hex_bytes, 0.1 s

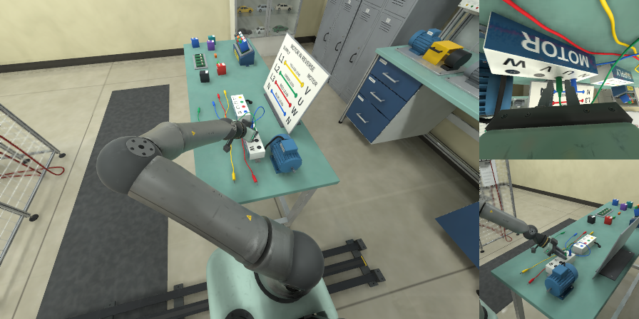R 61 585 593, 49 64 59, -77 0 64, 22. Camera 652, 0 80 60, 100 0 0

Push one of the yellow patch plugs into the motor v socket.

7EF804774800800800CD8
